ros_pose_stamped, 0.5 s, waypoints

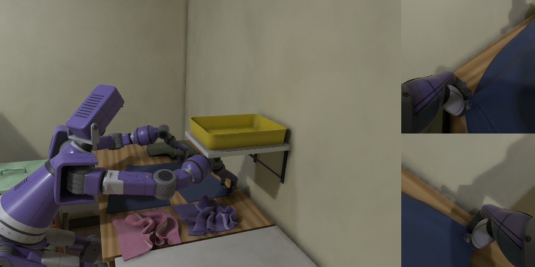R 777 -199 15, 1 0 -100, 99 -13 1, 0, tips 16 46 121, 21 59 126, 4 56 124, -12 52 122. L 716 233 16, 1 -1 -100, -99 14 -1, 0, tips 14 -47 120, 24 -59 125, 4 -60 125, -12 -54 121. Base. Camera 17 -1293 731, 45 84 -30, 89 -46 4
right_pose: {position: {x: 0.7766, y: -0.1993, z: 0.0147}, orientation: {x: 0.753, y: 0.658, z: 0.004, w: 0.003}}
right_gripper: {position: 0.0000}
right_thumb: {thumb_x: 0.0165, thumb_y: 0.0464, thumb_z: 0.1208}
right_index: {index_x: 0.0215, index_y: 0.0590, index_z: 0.1255}
right_middle: {middle_x: 0.0041, middle_y: 0.0559, middle_z: 0.1238}
right_ring: {ring_x: -0.0123, ring_y: 0.0521, ring_z: 0.1219}
left_pose: {position: {x: 0.7157, y: 0.2326, z: 0.0161}, orientation: {x: -0.657, y: 0.754, z: -0.008, w: 0.001}}
left_gripper: {position: 0.0000}
left_thumb: {thumb_x: 0.0139, thumb_y: -0.0472, thumb_z: 0.1200}
left_index: {index_x: 0.0237, index_y: -0.0592, index_z: 0.1250}
left_middle: {middle_x: 0.0040, middle_y: -0.0605, middle_z: 0.1253}
left_ring: {ring_x: -0.0124, ring_y: -0.0545, ring_z: 0.1215}
base: {forward: 0.0000, left: 0.0000, turn_left: 0.000}

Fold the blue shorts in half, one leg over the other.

right_pose: {position: {x: 0.7727, y: -0.1989, z: 0.0172}, orientation: {x: 0.753, y: 0.658, z: 0.006, w: 0.009}}
right_thumb: {thumb_x: 0.0215, thumb_y: 0.0774, thumb_z: 0.1005}
right_index: {index_x: 0.0194, index_y: 0.0323, index_z: 0.1131}
right_middle: {middle_x: 0.0050, middle_y: 0.0460, middle_z: 0.1185}
right_ring: {ring_x: -0.0123, ring_y: 0.0528, ring_z: 0.1219}
left_pose: {position: {x: 0.7140, y: 0.2342, z: 0.0157}, orientation: {x: -0.658, y: 0.753, z: -0.009, w: 0.008}}
left_thumb: {thumb_x: 0.0206, thumb_y: -0.0774, thumb_z: 0.1009}
left_index: {index_x: 0.0199, index_y: -0.0354, index_z: 0.1138}
left_middle: {middle_x: 0.0047, middle_y: -0.0455, middle_z: 0.1187}
left_ring: {ring_x: -0.0124, ring_y: -0.0547, ring_z: 0.1213}
